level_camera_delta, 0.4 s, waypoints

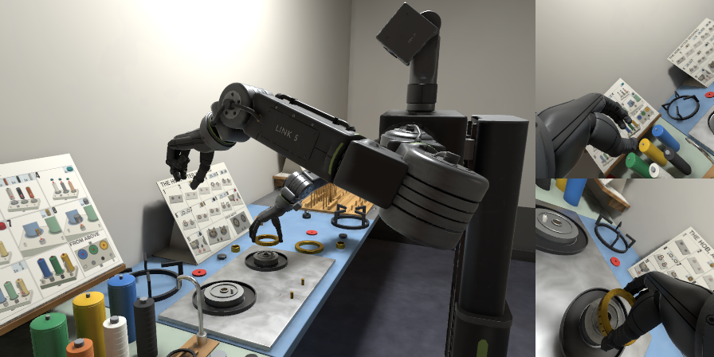R -4 460 1211, -3 100 0, -100 -3 1, 74, tips 13 -5 105, 18 80 106, 4 82 106, -11 79 102, -23 77 91. L -146 156 715, -29 94 20, 76 35 -55, 22, tips 13 -22 104, 20 -56 105, 5 -56 105, -8 -34 55, -18 -33 50. Base. Camera 555, 0 21 98, 100 0 0

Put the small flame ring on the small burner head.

R498517496500500501485t500513502i499494500m500494500r501498500l500500500 L501500500500500500499t500500500m500500499r500500500l500500500 B500500500
